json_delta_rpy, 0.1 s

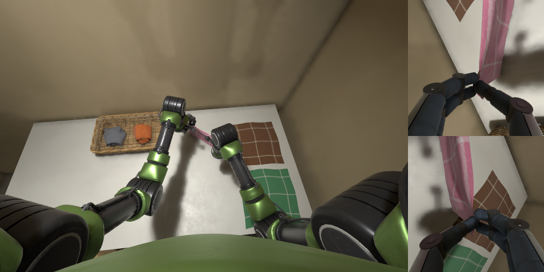R 457 -130 952, 48 -33 -81, 64 -50 58, 0, tips 0 -5 142, 12 6 145, -12 6 145. L 588 37 952, 43 -39 -81, -64 51 -58, 0, tips 0 6 143, 12 -5 145, -12 -6 145. Base. Head -3 62. Camera 98 -4 1744, 47 -2 -88, -5 -100 0

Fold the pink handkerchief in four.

{"right": {"position": {"x": -3.7, "y": 2.2, "z": -4.6}, "rotation": {"roll": 0.3, "pitch": 0.9, "yaw": 0.5}}, "left": {"position": {"x": -4.4, "y": 3.1, "z": -4.7}, "rotation": {"roll": 0.6, "pitch": 0.6, "yaw": 0.0}}}
